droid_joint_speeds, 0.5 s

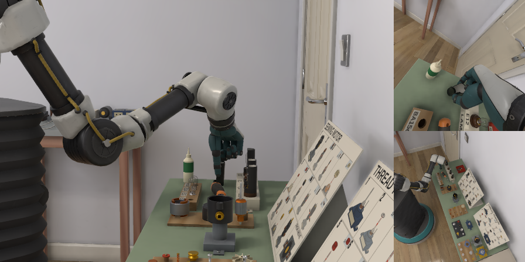R joints 32 5 90 24 -83 -30, 585 -201 42, -1 0 -100, 84 55 0, 12, tips 15 28 124, 15 67 125, 6 44 74, -10 40 66, -21 39 59. Torso joints 249. Base. Camera -418 -1202 357, 67 73 -15, 74 -68 1

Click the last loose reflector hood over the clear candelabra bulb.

[0.07, 0.01, 0.13, 0.00, -0.18, 0.08, 1.00, 0.000, 0.010, -0.002, 0.002, -0.008, -0.002, 0.000, 0.000, -0.007, 0.000, 0.000, -0.010, 0.001, -0.001, -0.009, 0.000, 0.000, 0.000, 0.000]
